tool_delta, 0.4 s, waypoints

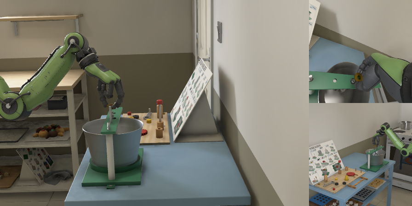R -153 350 1425, 1 100 0, 89 -1 -45, 24, tips 16 28 124, 23 67 125, 7 66 125, -10 43 56. Base. Camera 571, -1 24 97, 100 3 0

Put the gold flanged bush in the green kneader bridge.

R500502514500500500485t501510498i499495499m500496499r500500500 B500500500
